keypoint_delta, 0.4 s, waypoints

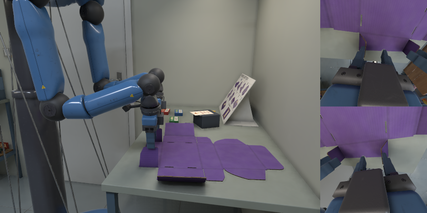R -32 320 765, 2 97 23, -7 24 -97, 49. L -21 319 927, -1 97 -24, -7 -24 -97, 50. Base. Camera 412, 0 24 97, 100 0 0

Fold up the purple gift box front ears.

R502548514502474541502500540 L500548486497473460496500460 B500500500
